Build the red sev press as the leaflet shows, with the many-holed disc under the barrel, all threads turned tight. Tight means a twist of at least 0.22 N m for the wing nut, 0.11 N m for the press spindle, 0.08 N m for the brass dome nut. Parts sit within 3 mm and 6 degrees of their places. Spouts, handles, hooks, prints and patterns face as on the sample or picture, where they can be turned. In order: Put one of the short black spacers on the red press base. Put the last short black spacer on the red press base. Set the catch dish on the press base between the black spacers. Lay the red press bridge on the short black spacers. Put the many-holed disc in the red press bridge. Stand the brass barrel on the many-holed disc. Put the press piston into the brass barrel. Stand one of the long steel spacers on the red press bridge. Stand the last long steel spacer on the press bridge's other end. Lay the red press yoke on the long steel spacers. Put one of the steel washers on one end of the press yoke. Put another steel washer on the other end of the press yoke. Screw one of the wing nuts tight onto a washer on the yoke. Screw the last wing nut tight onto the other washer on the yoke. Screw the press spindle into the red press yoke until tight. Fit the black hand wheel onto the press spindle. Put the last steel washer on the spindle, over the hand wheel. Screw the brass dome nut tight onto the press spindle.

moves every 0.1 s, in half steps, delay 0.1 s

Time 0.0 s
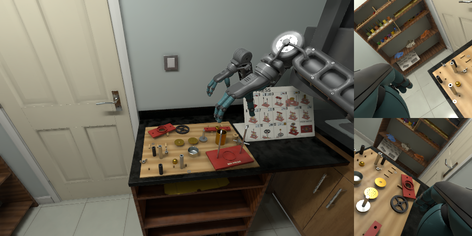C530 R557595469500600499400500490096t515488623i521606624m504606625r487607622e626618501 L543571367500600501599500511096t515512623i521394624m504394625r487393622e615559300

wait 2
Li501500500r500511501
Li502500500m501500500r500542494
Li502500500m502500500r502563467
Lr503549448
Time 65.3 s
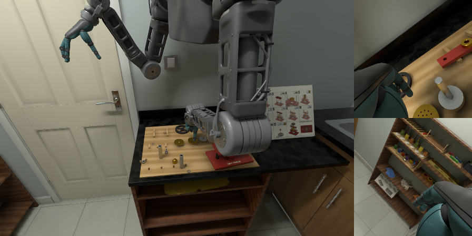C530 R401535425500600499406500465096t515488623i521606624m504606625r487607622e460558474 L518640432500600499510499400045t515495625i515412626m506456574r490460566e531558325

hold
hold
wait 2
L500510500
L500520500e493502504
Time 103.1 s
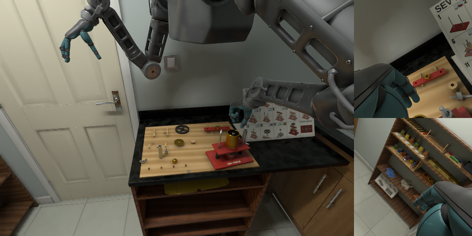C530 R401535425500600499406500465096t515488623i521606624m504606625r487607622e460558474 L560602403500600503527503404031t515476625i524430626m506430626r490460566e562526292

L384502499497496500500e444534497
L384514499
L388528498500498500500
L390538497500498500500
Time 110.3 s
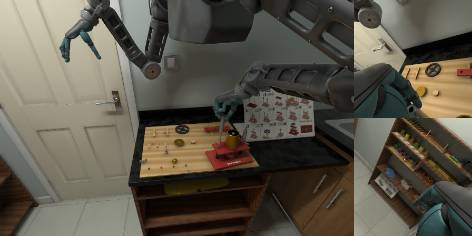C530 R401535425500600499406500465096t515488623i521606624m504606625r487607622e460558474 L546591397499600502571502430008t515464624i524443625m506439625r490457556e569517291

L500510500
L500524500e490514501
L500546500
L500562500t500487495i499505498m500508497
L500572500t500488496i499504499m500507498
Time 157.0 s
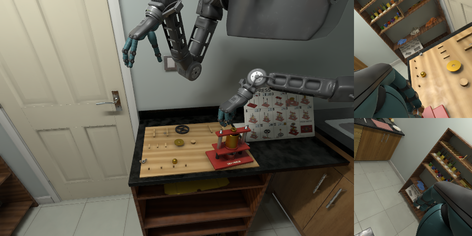C530 R469535401500600500419500442096t515488623i521606624m504606625r487607622e513558464 L554604409499600500597501525008t514466624i524443625m506442625r490457556e655549364

L590480484500544500500
L590488484501544499500
L572496487501536499500t503488497i498507498
L547498493501524499500
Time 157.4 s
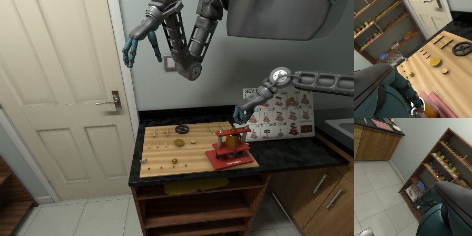C530 R469535401500600499419500442096t515488623i521606624m504606625r487607622e513558464 L572602406500600501600500496008t515466624i524443625m506442625r490457556e665539345

L520500498
hold
L500500500500500500500
hold
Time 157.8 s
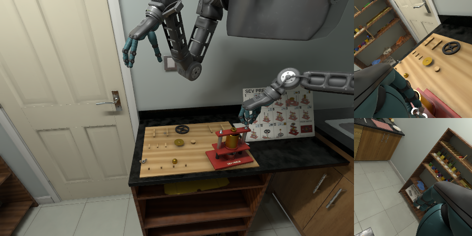C530 R469535401500600500419500442096t515488623i521606624m504606625r487607622e513558464 L575602406500600501600500492008t515466624i523442626m506442625r490457556e665537341

hold
hold
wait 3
L497500500t501489496i499508497
hold
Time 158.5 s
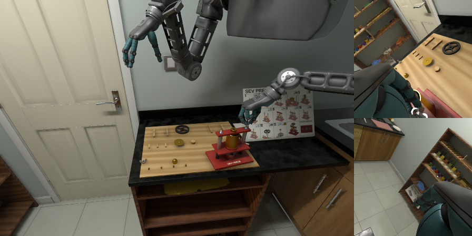C530 R469535401500600500419500442096t515488623i521606624m504606625r487607622e513558464 L575602406500600501600500491008t515466624i523442626m506442625r490457556e665537341

hold
hold
hold
L500502500
L500504500
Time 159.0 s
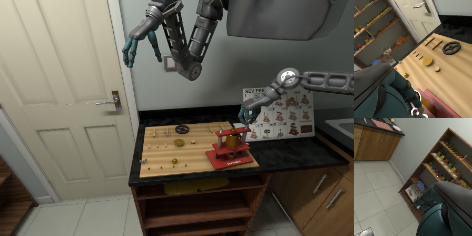C530 R469535401500600500419500442096t515488623i521606624m504606625r487607622e513558464 L575602406500600501600500491008t514466624i524443625m506442625r490457556e665537341

L501506501
L501506501
L501510501
L500514500
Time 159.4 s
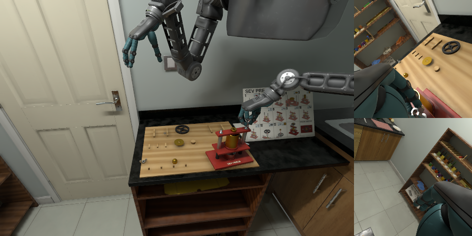C530 R469535401500600500419500442096t515488623i521606624m504606625r487607622e513558464 L575603406500600501600500491008t514466624i524443625m506442625r490457556e665537342

L499516499
L500514500e493504495
L500510500
hold
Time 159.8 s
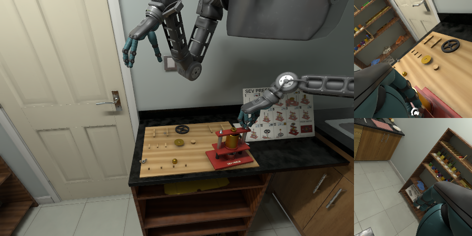C530 R469535401500600500419500442096t515488623i521606624m504606625r487607622e513558464 L575606406500600501600500491008t514466624i524443625m506442625r490457556e664538341

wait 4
Lt503489497
L500498500
hold
Lt503488496
Lt503486496i498508497m500506498
Lt503485495m500507497
L500498500500514500500t504480493i498511496m500509496
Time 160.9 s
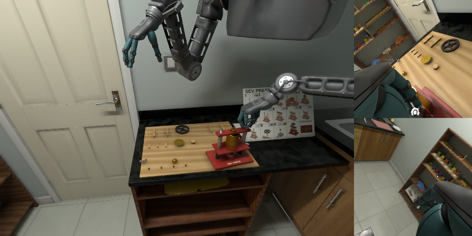C530 R469535401500600500419500442096t515488623i521606624m504606625r487607622e513558464 L575606406500600501600500491008t515466624i524443625m506442625r490457556e664538341

L500498500500536500500t504479492i498512495m500510495
L500498500500562500500t504478492i497513495m500511495
L500498503500584500500
L500496503501596499500
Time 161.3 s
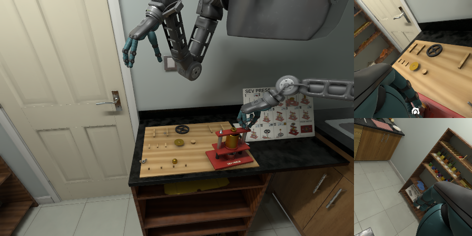C530 R469535401500600500419500442096t515488623i521606624m504606625r487607622e513558464 L575606405500600500589500455007t516466624i523443625m506443625r490457556e656538328

L501496501501600499500e391500396
L501498501501600499500
L501498501501604499500t501478492i498512495m499509496
L501498501501608499500
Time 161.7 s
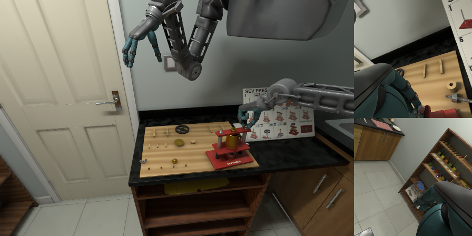C530 R469535401500600500419500442096t515488623i521606624m504606625r487607622e513558464 L575607404500600499539499408007t516466624i523443625m506443625r490457556e633538311

L500498500501614499500t500480493
L500498500501620499500
L499496501501624499500
L499496501501626499500i498511496
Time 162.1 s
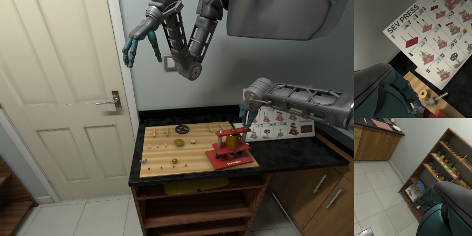C530 R469535401500600500419500442096t515488623i521606624m504606625r487607622e513558464 L575607404500600499460499409007t515466624i523444625m505443626r490457556e602538307

L499498501500626497500
L500498503500626497500t501481493i498510496m501508496
L500498503500626500500t501482494
L501498501500624500500t501483494
